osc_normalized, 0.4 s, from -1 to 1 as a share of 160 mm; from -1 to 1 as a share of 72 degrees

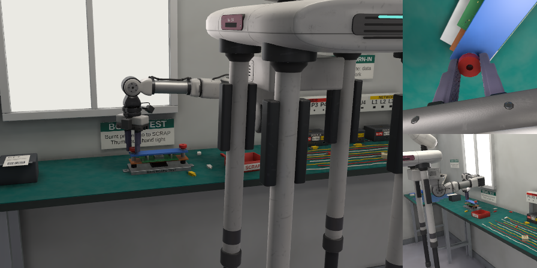R 636 348 86, 0 0 -100, -70 -71 0, 27. Base. Camera -941 554 520, 93 -27 -23, -28 -96 1

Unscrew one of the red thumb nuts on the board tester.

[-0.002, 0.000, 0.001, -0.005, 0.005, 0.668, 1.00, 0.000, 0.000, 0.000]
